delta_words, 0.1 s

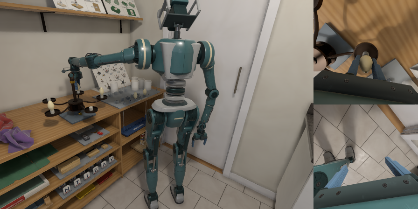R 423 940 1261, 0 100 0, 95 0 30, 110. L -619 460 1312, 1 100 -1, 4 1 100, 33. Base. Camera 1421, 2 41 91, 100 -5 0

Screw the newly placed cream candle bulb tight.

R right 0 L left 1 down 1 away 1 tipaway 1 cw 24 open 10 B500500500
